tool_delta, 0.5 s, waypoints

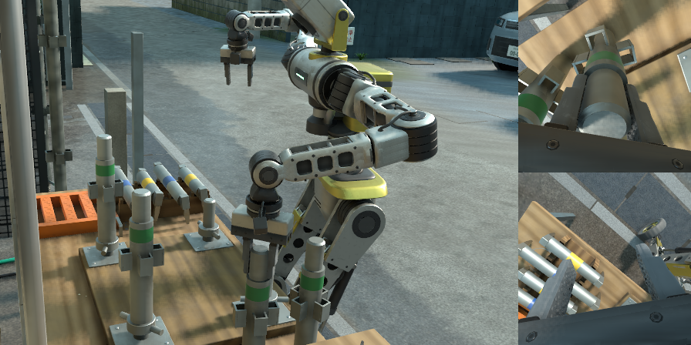R -45 370 1928, 8 98 19, 98 -4 -21, 64. L 36 559 991, 0 100 0, -95 0 31, 37. Base. Camera 814, 2 34 94, 100 -6 0

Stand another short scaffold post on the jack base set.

R500500500 L499501484500500500490 B500500500
